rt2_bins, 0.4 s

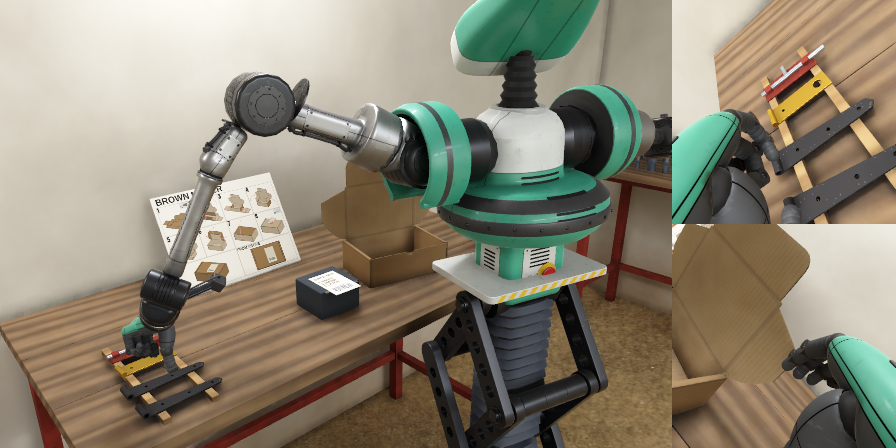R 495 -256 1046, 34 27 -90, 70 57 43, 86, tips 15 -4 124, 21 98 125, 4 97 125, -13 98 122, -28 99 105. L 134 679 950, -1 0 -100, -96 -27 1, 27, tips 16 -18 107, 16 -76 107, 6 -43 74, -10 -40 66, -21 -39 60. Base. Camera -859 766 1559, 86 -39 -34, -42 -91 -3

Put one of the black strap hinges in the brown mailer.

0 128 128 129 128 128 128 26 128 128 128 128 128 128 128 128 128 128 128 128 128 128 128 130 121 83 128 128 128 195 128 126 128 128 129 128 128 128 128 128 127 128 129 128 128 128 128 128
